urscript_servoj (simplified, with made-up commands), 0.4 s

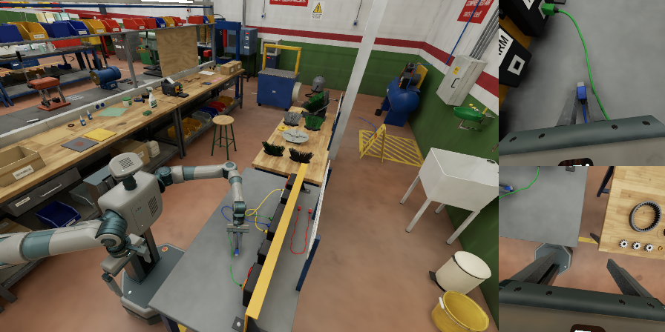R joints -11 134 35 99 -44 98 -149, 455 -382 364, 0 0 -100, 0 -100 0, 128. L joints 92 37 -94 97 97 -57 -11, 675 75 20, 17 -47 -87, -94 -35 1, 21. Torso joints 618. Base. Camera 978 -636 1210, -27 76 -59, 93 37 5
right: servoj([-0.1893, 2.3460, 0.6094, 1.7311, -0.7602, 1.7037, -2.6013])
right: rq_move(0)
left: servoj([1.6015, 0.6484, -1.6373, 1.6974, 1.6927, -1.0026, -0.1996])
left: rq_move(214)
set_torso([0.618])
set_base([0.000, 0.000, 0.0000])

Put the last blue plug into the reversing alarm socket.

right: servoj([-0.1882, 2.3481, 0.6107, 1.7255, -0.7580, 1.7084, -2.6036])
left: servoj([1.7107, 0.6510, -1.6635, 1.7592, 1.6571, -1.0174, 0.0426])
left: rq_move(255)
set_torso([0.616])
set_base([0.000, 0.000, -0.0002])
